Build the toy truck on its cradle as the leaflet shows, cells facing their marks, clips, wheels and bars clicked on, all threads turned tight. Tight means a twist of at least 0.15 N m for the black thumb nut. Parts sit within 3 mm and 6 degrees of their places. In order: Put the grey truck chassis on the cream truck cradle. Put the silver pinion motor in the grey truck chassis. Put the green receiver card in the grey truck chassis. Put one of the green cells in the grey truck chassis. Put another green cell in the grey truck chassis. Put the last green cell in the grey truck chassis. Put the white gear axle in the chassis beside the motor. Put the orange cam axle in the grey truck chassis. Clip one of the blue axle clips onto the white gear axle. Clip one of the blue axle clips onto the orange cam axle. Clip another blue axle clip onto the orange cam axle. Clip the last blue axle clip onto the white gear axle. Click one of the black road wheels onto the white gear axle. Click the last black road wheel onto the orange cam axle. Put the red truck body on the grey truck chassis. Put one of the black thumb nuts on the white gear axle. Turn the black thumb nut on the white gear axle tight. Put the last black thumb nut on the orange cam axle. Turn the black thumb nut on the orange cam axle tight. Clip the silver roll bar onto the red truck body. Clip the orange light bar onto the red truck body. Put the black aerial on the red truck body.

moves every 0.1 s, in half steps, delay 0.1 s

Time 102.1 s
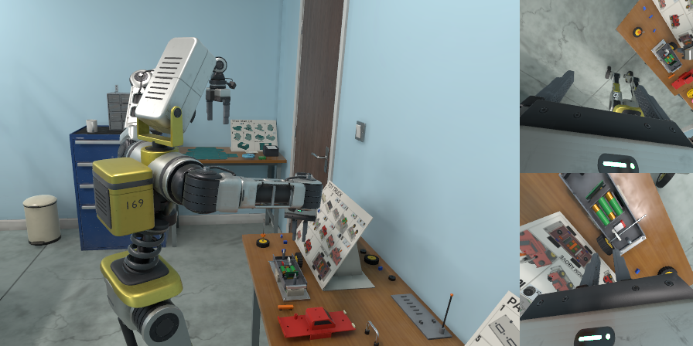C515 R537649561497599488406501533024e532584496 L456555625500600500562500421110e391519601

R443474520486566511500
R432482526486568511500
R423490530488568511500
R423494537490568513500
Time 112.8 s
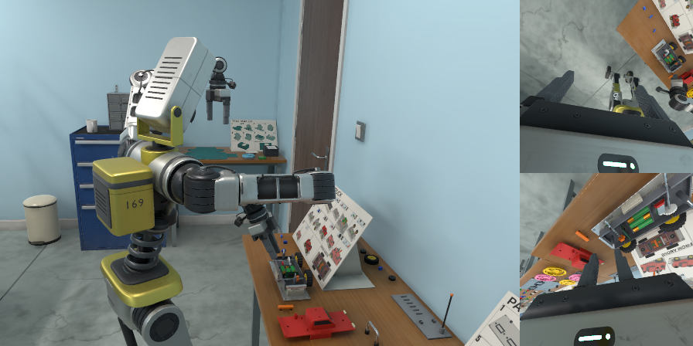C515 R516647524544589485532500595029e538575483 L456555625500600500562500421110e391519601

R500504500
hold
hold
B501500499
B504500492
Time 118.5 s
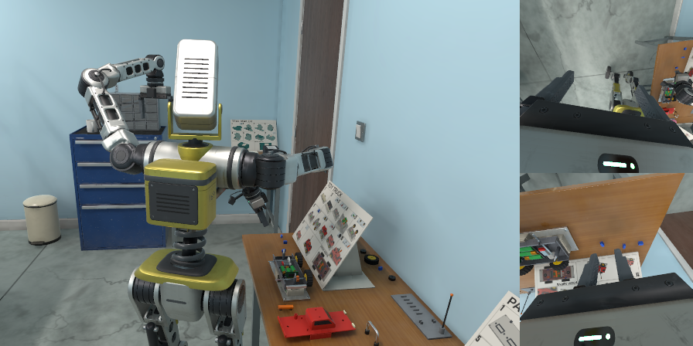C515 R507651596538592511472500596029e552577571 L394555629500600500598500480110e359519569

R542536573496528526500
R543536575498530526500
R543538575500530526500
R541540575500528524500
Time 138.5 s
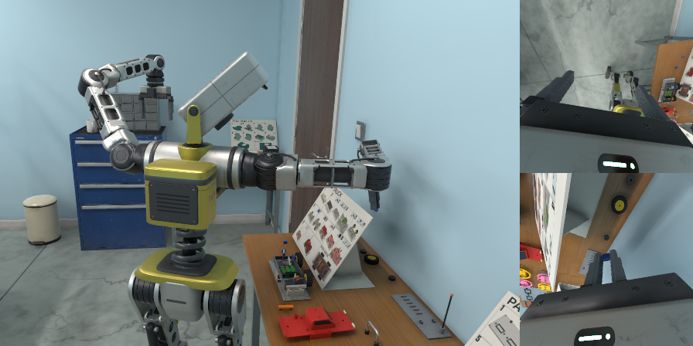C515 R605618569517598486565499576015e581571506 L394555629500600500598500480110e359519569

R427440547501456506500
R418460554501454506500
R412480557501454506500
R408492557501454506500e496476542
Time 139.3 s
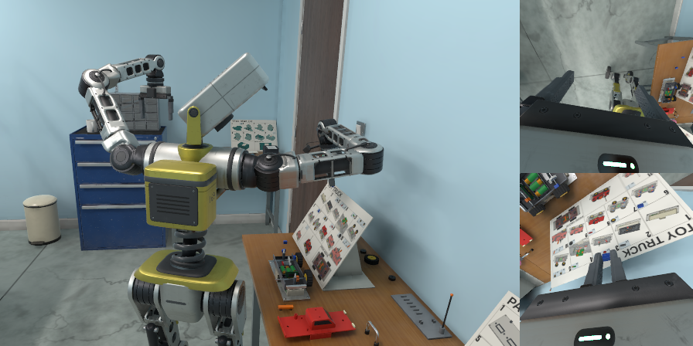C515 R569606589516599498508500600015e580563522 L394555629500600500598500480110e360520569

R399510526500478498500
R397514521500480498500
R398516518500482496500
R398522514500482496500e471482567
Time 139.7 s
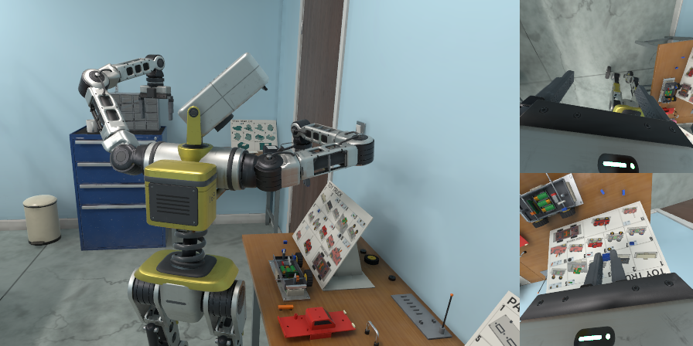C515 R543608596518598502488501599015e576559534 L394555629500600500598500480110e360520569

R402532512502478496500e467488567
R406546510502476496500e465498567
R415560507500470496500e463508565
R423570506500464498500e464518559
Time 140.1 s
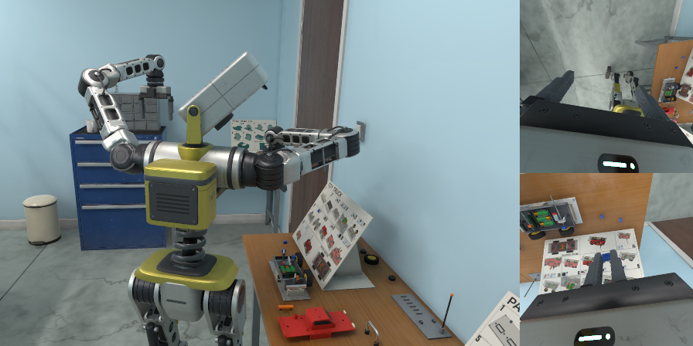C515 R522617598521598506471500596015e569557550 L394555629500600500598500480110e359519569

R433580503502460500500e471528547
R444590500502458500500
R454594497502458500500
R460594496500458500500
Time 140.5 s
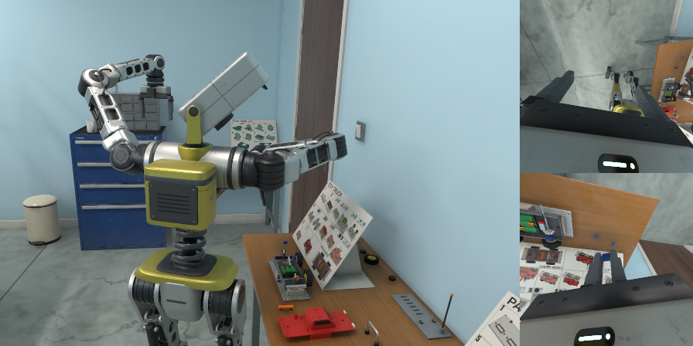C515 R508635598519597513443501582015e562563561 L394555629500600500598500480110e359519569

R468584497500462502500
R474568497500468502500
R482546498502478500500e487518513
R490528499502488500500
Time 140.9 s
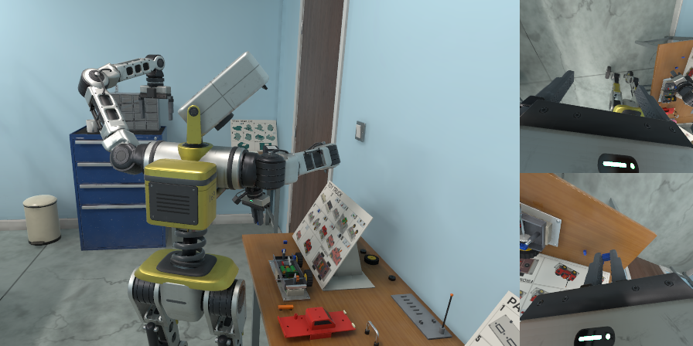C515 R501653597515597517423501564015e557573567 L394555629500600500598500480110e359519569

R496512500500494500500
hold
hold
hold
B499500494
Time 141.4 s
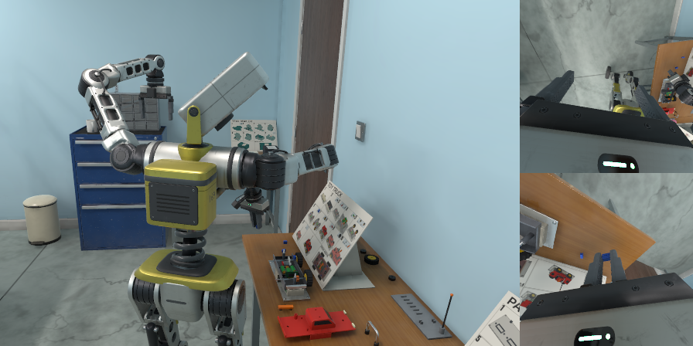C515 R500655597514597518420500560015e556574568 L394555629500600500598500480110e360520569

B498500483
R500500500 B497500471
L502500500 B496500461
R502500500 L502500500 B494500451
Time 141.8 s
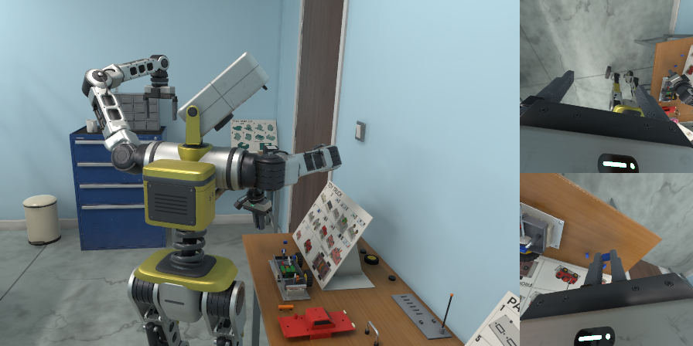C515 R504655594515597517424500564015e558574562 L400555631500600500597500475110e362520573

L502500500 B493500442
B492501435
L502500500 B492501430
B491501426
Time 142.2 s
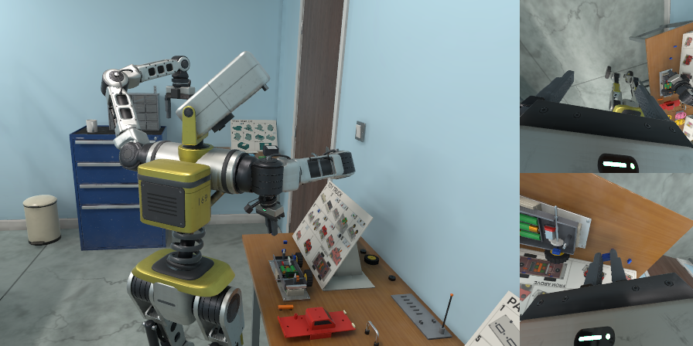C515 R517655580518597514436500577015e565574539 L421555635500600500591500459110e374519584

R500500498500502500500 B491500425
B491500425
B492501426
L500500500 B492501430
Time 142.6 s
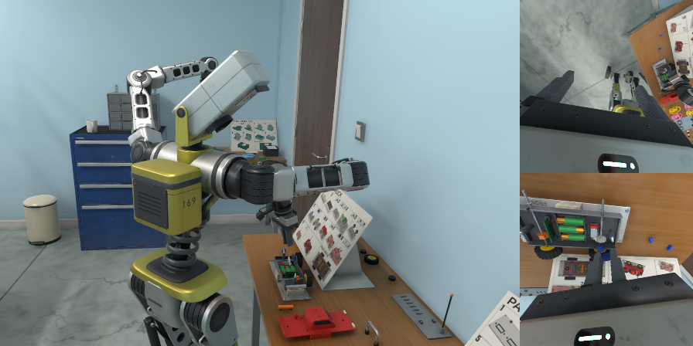C515 R530655559520597510456500590015e567574508 L450555634500600500579500439110e392519596

B493501436
B493500443
B494500452
L498500501 B496500462
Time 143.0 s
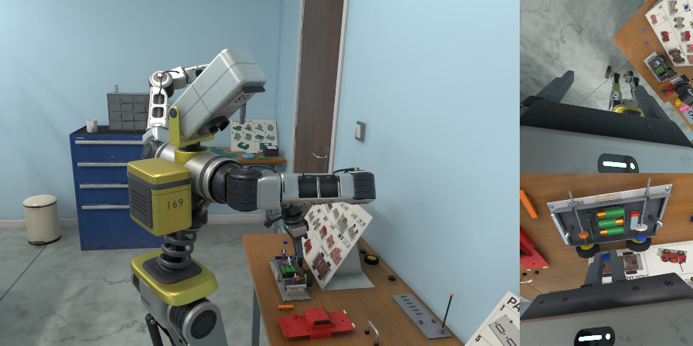C515 R537655539522597506475500597015e563574481 L474555629500600500565500424110e409519603

R499500503 B497500472
B498500483
R500500503500498500500 L497500502
hold
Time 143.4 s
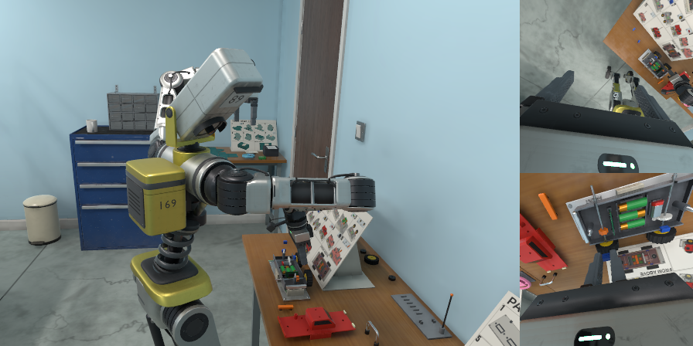C515 R539655529522597503484500599015e560574470 L484555625500600500558500418110e417519604

hold
hold
L500500497
hold
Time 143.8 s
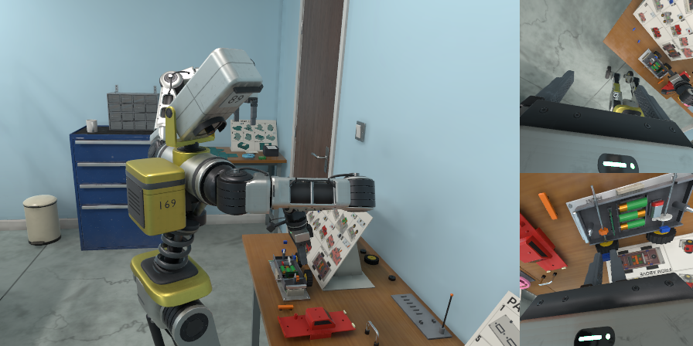C515 R539655530522597504483500599015e560574470 L483555625500600500558500418110e417520605

hold
R502506496
R504514492500502500500
R504524492500504500500
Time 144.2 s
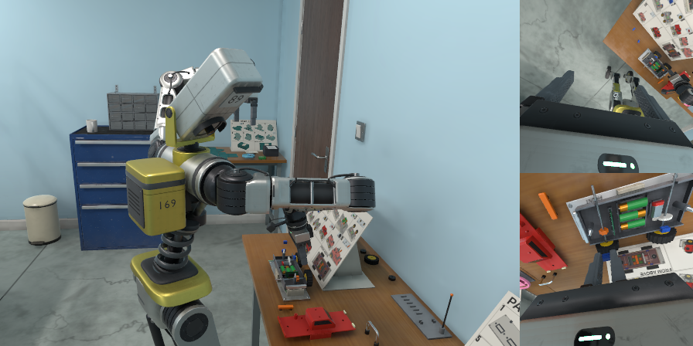C515 R539655529522597504483500599015e560574470 L483555625500600500558500418110e417520605

R504530492
R502526496
R500516497500502500500
R500508500
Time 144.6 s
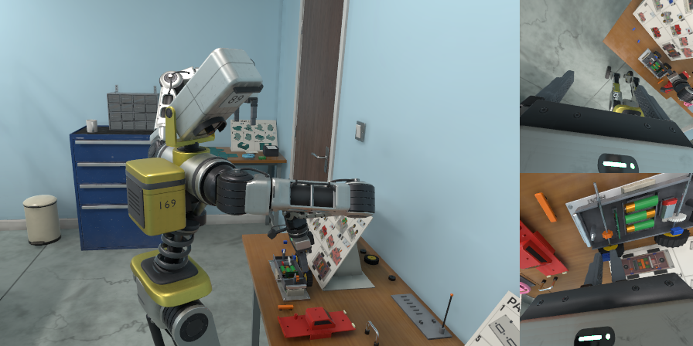C515 R540661528522597503485500599015e560578469 L483555625500600500558500418110e417520605

hold
hold
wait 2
R498504504
R496510508
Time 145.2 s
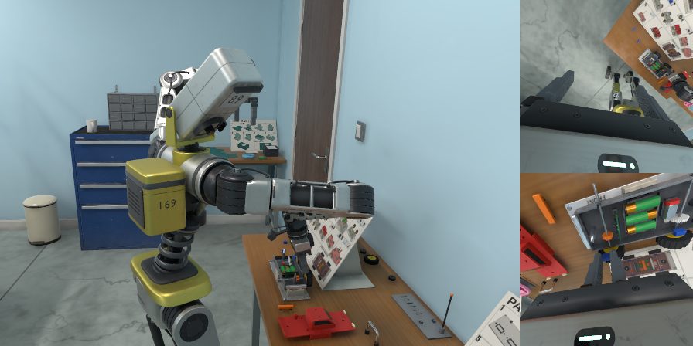C515 R540662528522597503486500599015e560578469 L483555625500600500558500418110e417520605

R496512511
R494512509
hold
hold
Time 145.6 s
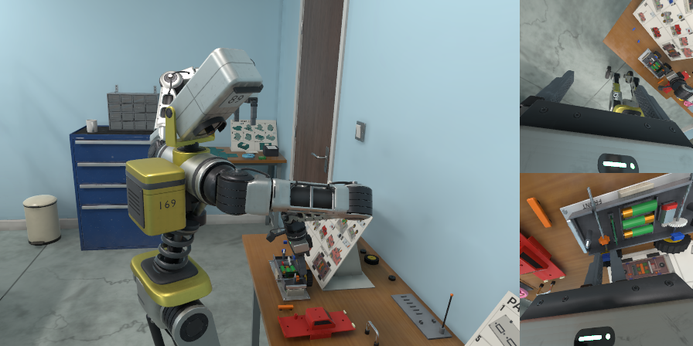C515 R539664530522597503486500599015e559580472 L483555625500600500558500418110e417520605

hold
R501500502
hold
R500500500
hold
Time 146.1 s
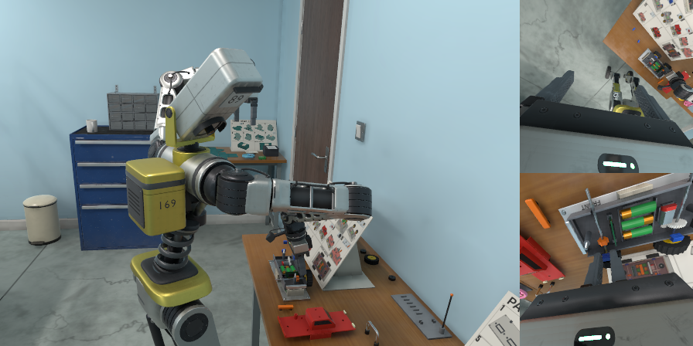C515 R539665530522597503486500599015e559580472 L483555625500600500558500418110e417520605

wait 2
R502504499
R502506499
R502506499
R502506499
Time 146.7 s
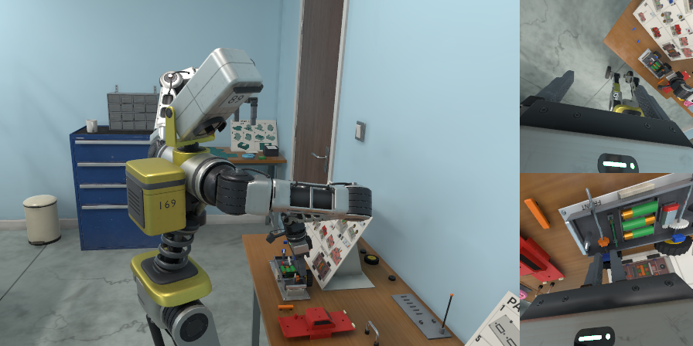C515 R539665530522597503486500599015e559581472 L483555625500600500558500418110e417520605

R502508499
R502508499
R497504500
R496504498
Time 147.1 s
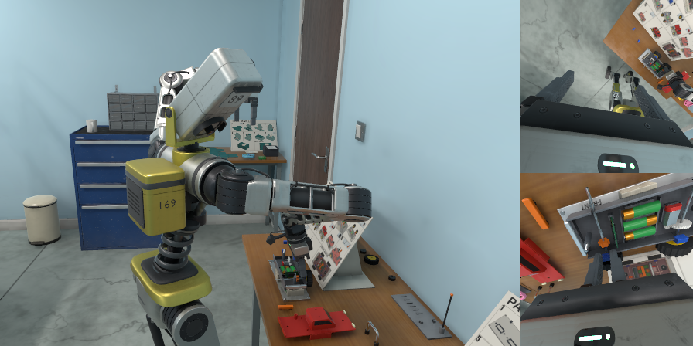C515 R539666530523597503486500599015e559581472 L483555625500600500558500418110e417519605

R493504498
hold
R498504501
R500504503
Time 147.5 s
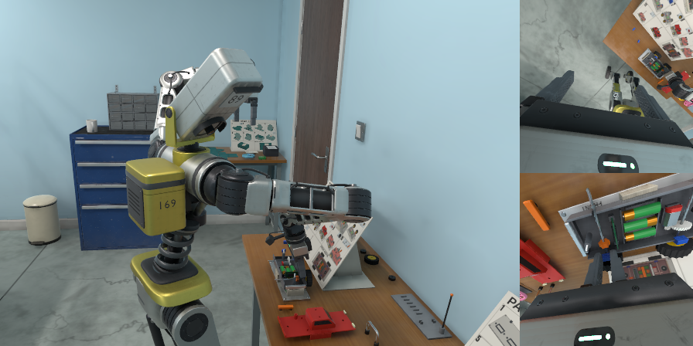C515 R539667530523597503486500599015e559582472 L483555625500600500558500418110e417520605

R499506506
R502504506
R502500503
R500502500
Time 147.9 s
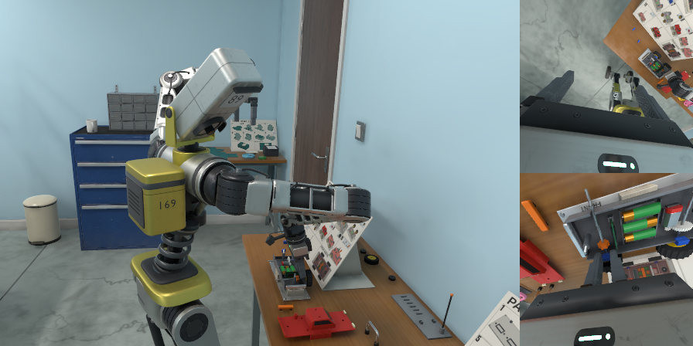C515 R539667530523597503486501599015e559582473 L483555625500600500558500418110e417520605

R500506500
R500508500
R500512500
R500514500
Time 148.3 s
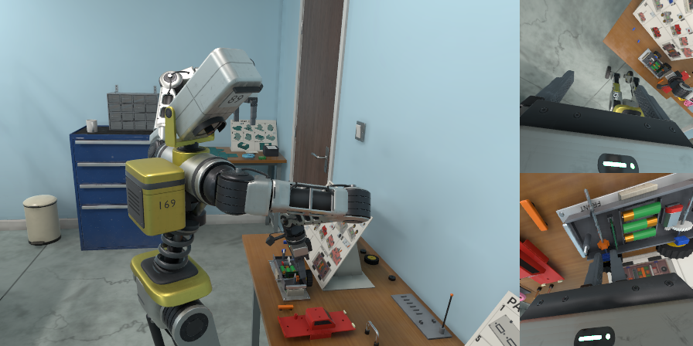C515 R539667530523597503486500599015e559582472 L483555625500600500558500418110e417519605

R499518498
R500520500
R500500500
hold
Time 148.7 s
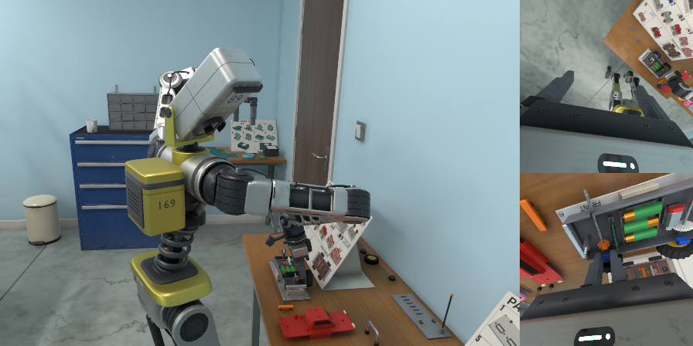C515 R539668530524597503486500599015e559583472 L483555624500600500558500418110e417519605

hold
hold
hold
hold
E508500
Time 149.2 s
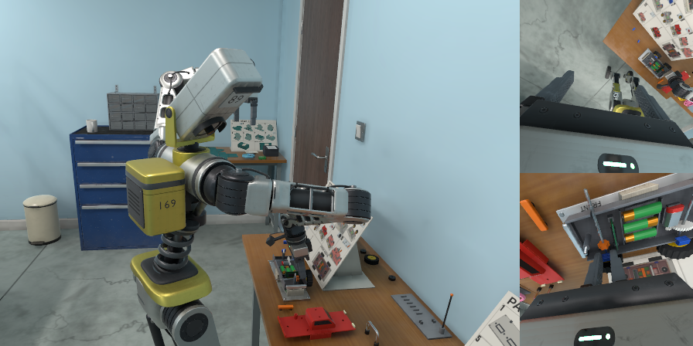C515 R539668530523597503486500599015e559583472 L483555625500600500558500418110e417520605

E532500
E565500
E595500
E611500
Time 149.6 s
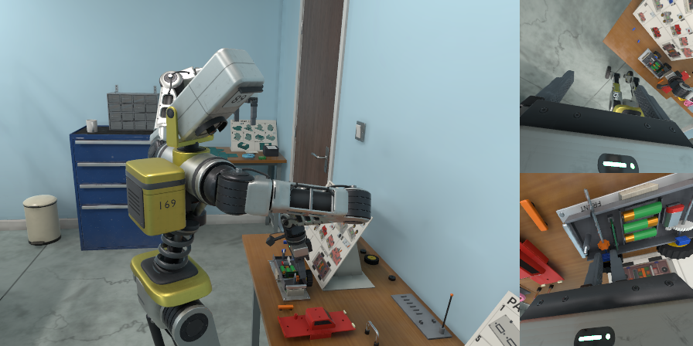C515 R539668530523597503486500599015e559583472 L483555625500600500558500418110e417520605

E608500
E586500
E552500
hold
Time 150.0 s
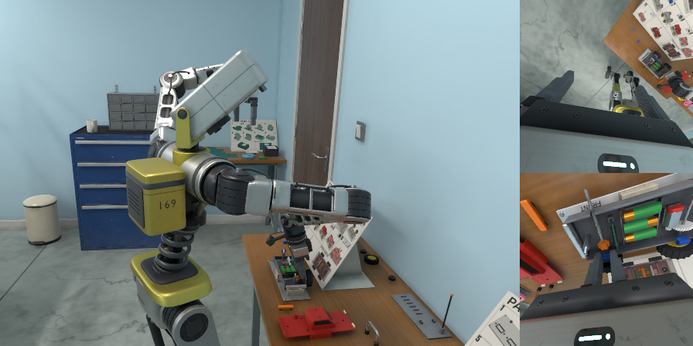C515 R539668530523597503486500599015e559583472 L483555625500600500558500418110e417520605

hold
hold
hold
hold
hold
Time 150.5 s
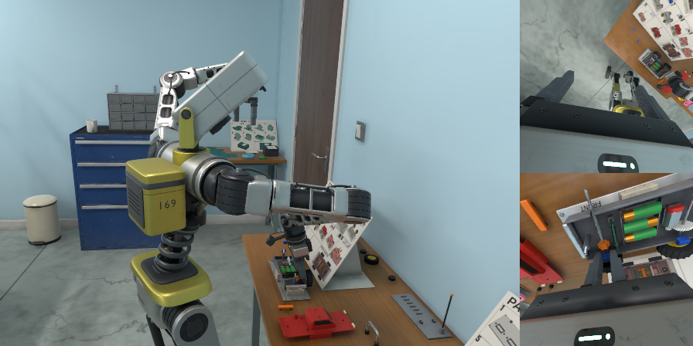C515 R539668530523597503486500599015e559583472 L483555625500600500558500418110e417520605

R500500500500500500510
R500500500500500500505
R498498500
R498488500
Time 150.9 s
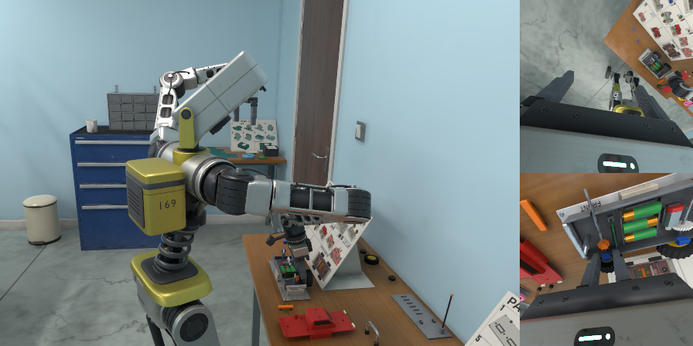C515 R539668530523597503486500599020e559583472 L483555625500600500558500418110e417520605

R500474500500496502500
R502468502500490502500
R500466508500482502500
R498464522500472504500
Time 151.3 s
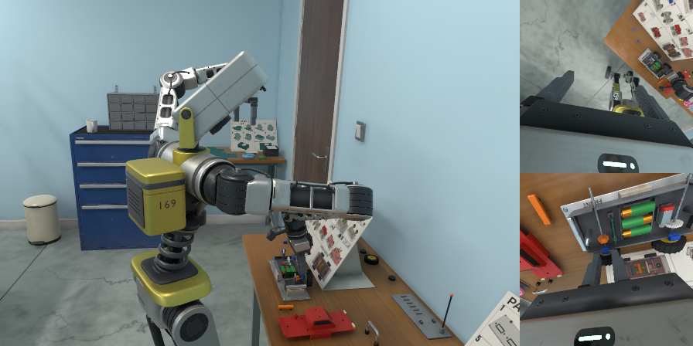C515 R539662530521598504480500598020e559580471 L483555625500600500558500418110e417520605

R495464538498460504505
R495458558498450506500
R495454570496442508500e493466540 Le498500500
R495458574496438506503e491470546
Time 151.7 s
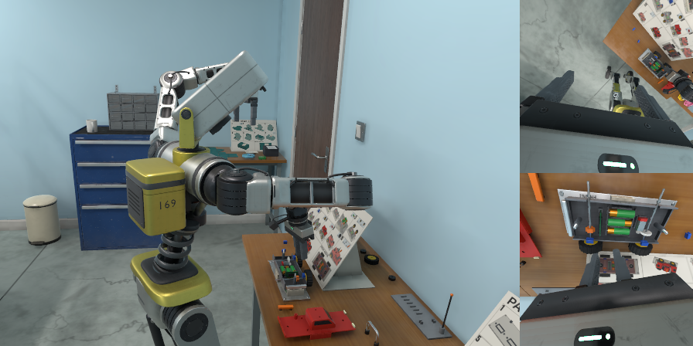C515 R538653540515598509449500586025e559574473 L483555625500600500558500418110e417520605

R495466568496440506505e489482546
R495482552496448506500
R495498536498458504500
R498508520498470502500
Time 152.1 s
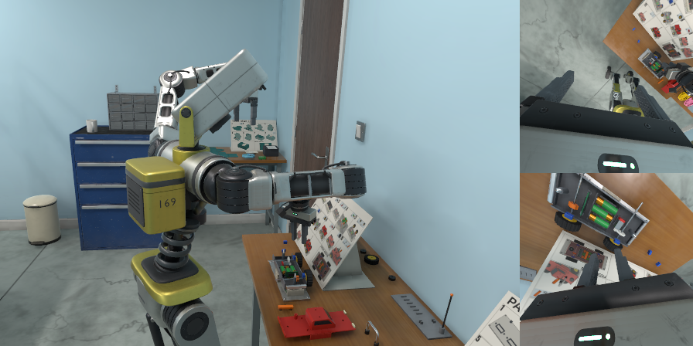C515 R537647554507599510418500558030e557570483 L483555625500600500558500418110e417519605

R500510508498484500500
R500508502500494500500
hold
hold
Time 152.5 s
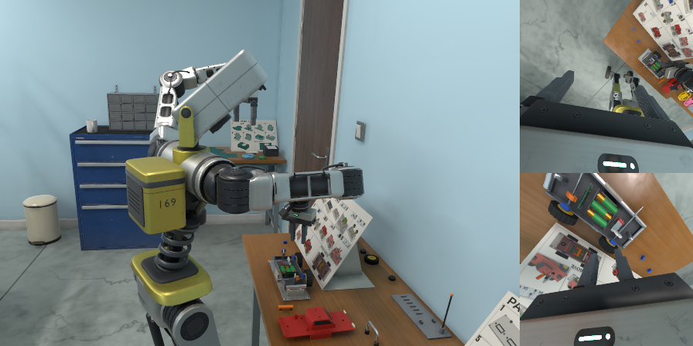C515 R537649555505599510412500548030e556572485 L483555625500600500558500418110e417519605

hold
B502500506
B506500521
B511500537
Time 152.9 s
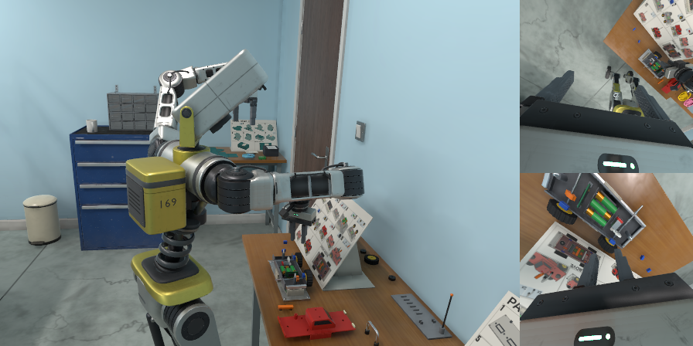C515 R536649557505599510412499547030e557572486 L482555625500600500559500419110e416519605

L498502504 B513501546
B512501543
B508500529
hold
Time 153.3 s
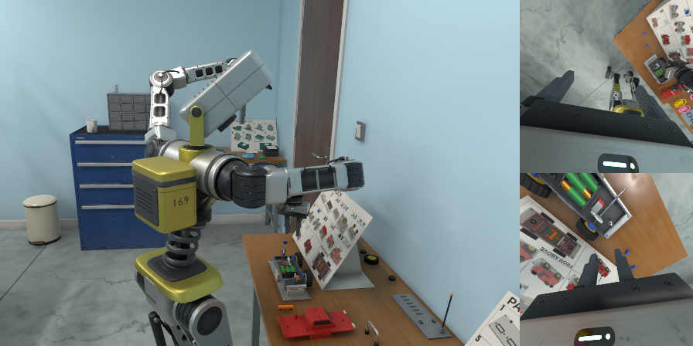C515 R532649572504599510407500536030e562572504 L469555633500600500569500427110e407519604

L505498497
hold
L500500500
hold
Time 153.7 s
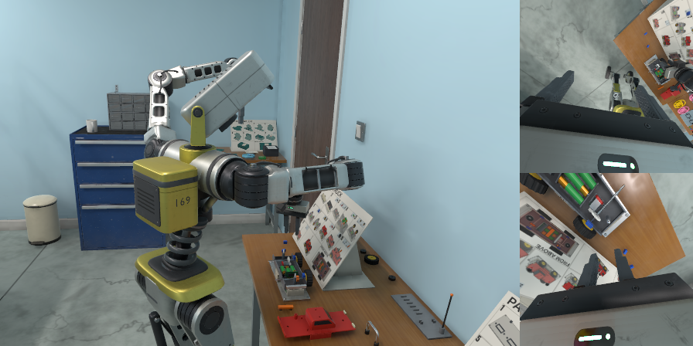C515 R532649572504599511406500535030e562572506 L469555633500600500569500428110e406519604

hold
R499506506500494500500
R495512517498484500500
R493524531496470501500
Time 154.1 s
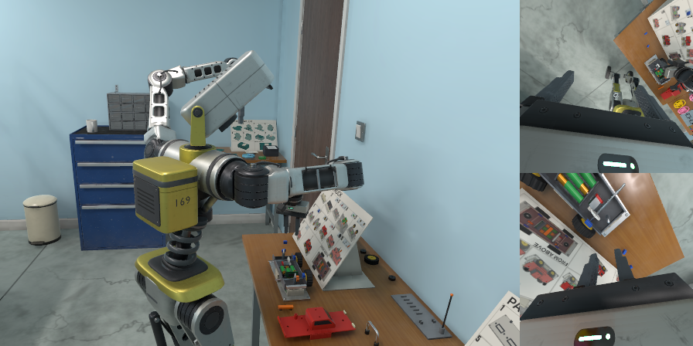C515 R532650573503599511405500532030e562572506 L469555633500600500569500428110e406519603

R491534545496456501500
R487542557494446501500
R488548563492438499500
R488552561492436499500
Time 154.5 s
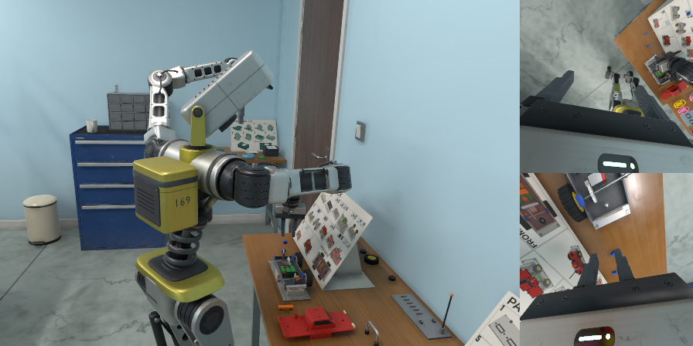C515 R530658584499600506400500496030e556578516 L469555633500600500569500428110e406519603

R489550555494440499500
R491544541496450497500
R495540530496460497500
R499530516498472498500
